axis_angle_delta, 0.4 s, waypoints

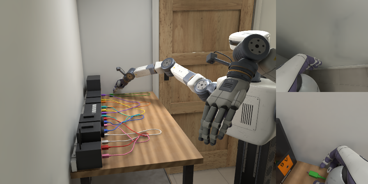R 140 -1006 43, 52 -31 -80, -52 -86 0, 19, tips 15 23 124, 15 71 125, 6 44 74, -10 40 66, -21 39 60. L 601 170 277, 0 0 -100, -100 0 0, 96, tips 15 12 123, 21 -106 124, 4 -106 125, -13 -107 122, -28 -104 102. Base. Camera 1104 463 551, -61 -74 -29, -77 64 -2

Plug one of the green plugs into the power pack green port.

right position: 1.1 -1.4 -2.7; rotation: -0.08 0.08 -0.99 2.6; gripper: 0.9; thumb: 0.0 0.7 0.0; index: 0.0 -0.9 0.0; middle: 0.0 0.0 0.0; ring: 0.0 0.0 0.0; little: 0.0 0.0 0.0
left position: 0.0 0.0 0.0
base: 0.0 0.0 0.0
